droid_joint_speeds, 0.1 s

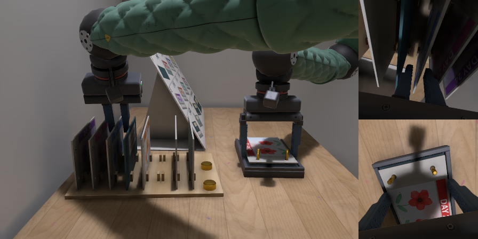R joints 21 24 -52 107 32 -99 145, 580 -42 837, -1 1 -100, 100 0 -1, 99. L joints 53 16 -64 64 68 -70 -47, 908 -24 897, 3 -37 -93, 100 8 0, 20. Torso joints 915. Base. Camera 732 635 1092, 6 -96 -26, -100 -6 -1

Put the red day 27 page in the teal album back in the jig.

[0.00, 0.00, 0.00, 0.00, 0.00, 0.00, 0.00, 0.00, 0.00, 0.00, 0.00, 0.00, 0.00, 0.00, 0.00, 1.00, 0.000, 0.000, 0.000, 0.00]
